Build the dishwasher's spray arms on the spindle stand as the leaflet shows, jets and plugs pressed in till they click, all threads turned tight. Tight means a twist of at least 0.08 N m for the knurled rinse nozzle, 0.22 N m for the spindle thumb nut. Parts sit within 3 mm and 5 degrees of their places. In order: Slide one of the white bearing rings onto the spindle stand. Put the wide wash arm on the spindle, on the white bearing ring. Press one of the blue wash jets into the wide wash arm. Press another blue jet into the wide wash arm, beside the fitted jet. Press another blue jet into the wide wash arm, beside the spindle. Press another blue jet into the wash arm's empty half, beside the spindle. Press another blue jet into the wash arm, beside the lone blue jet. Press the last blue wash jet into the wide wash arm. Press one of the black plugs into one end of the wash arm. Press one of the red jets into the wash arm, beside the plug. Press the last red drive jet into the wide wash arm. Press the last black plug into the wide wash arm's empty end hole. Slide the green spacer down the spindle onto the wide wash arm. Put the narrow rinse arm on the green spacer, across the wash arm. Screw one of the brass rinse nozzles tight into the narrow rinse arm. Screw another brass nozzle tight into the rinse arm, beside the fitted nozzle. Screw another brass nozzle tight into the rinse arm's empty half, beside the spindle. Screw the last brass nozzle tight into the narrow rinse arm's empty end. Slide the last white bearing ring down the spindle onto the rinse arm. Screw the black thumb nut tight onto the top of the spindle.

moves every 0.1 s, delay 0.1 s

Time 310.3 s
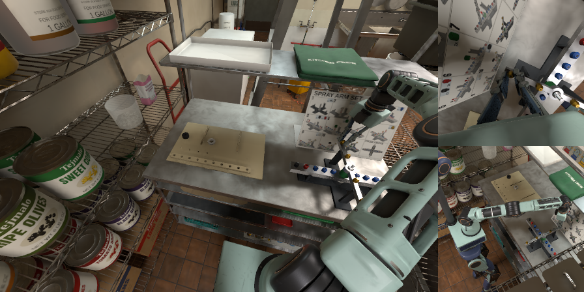C548 R645630380501600503535503406016e604547301

R500501500501553502500
R500501500501552502500
R500501500501553502500
R501500500501553502500e496498503
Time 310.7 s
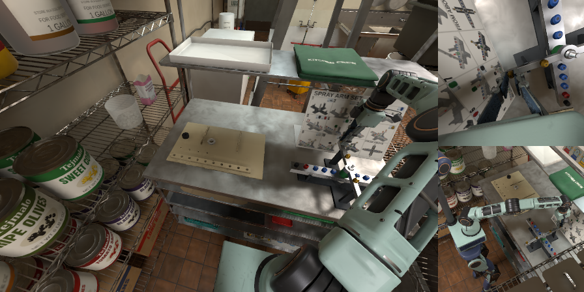C548 R645631380501600503457503410016e602545303

R501500500501553502500
R501501500501553502500
R500501500500553502500
R500501500500541501500
